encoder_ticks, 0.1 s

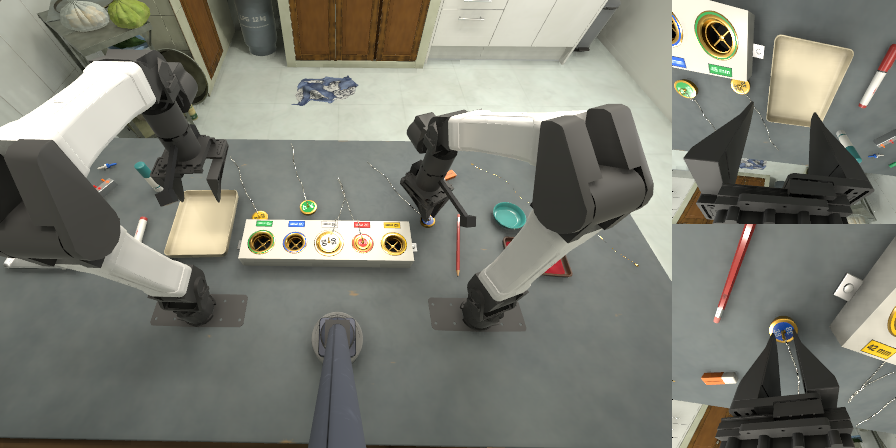R joints 20 6 120 54 90 -13, 292 -227 29, 2 1 -100, -55 84 0, 23. L joints 1 -6 105 81 90 1, 259 295 143, 0 0 -100, 0 100 0, 75. Camera -92 1 629, 51 1 -86, 2 -100 0
2274,2115,3409,2657,3072,1895,23,2060,1980,3245,2970,3071,2061,75

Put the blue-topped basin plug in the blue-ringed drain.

2274,2115,3410,2655,3072,1895,18,2060,1980,3245,2970,3071,2061,75
